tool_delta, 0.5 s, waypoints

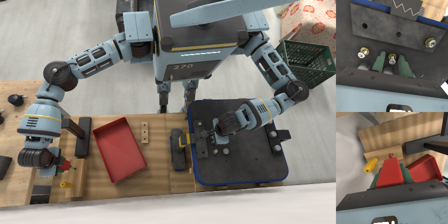R -417 888 109, 0 100 0, -7 0 100, 42. L 288 856 244, 0 100 0, -7 0 100, 37. Base. Camera 1836, 7 91 40, 100 -7 0

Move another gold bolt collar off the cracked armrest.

R501501526500500500490 L500501500 B500500500
